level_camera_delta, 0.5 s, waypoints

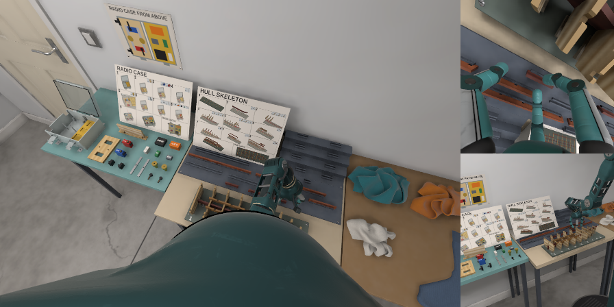R 221 867 319, 0 100 0, -94 0 33, 52, tips 0 -63 152, 17 10 153, -17 10 153. Base. Camera 1716, 0 85 53, 100 0 0

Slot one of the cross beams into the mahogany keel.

R499516500t500500500i500500500m500500500 B500500500
